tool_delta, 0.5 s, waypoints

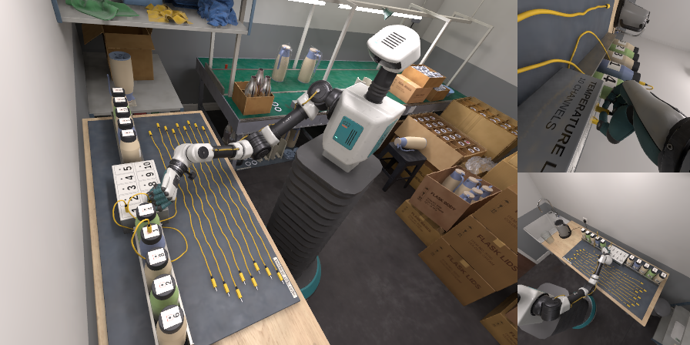R -221 755 555, -78 41 -46, 50 -3 -87, 0, tips 18 37 106, 19 57 108, 7 45 62, -11 43 56, -22 42 51. Base. Camera 870, 15 68 71, 98 -21 0

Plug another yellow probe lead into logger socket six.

R500500499500500500506t500493501i500506500m500500501r500500501l501499501 B500500500
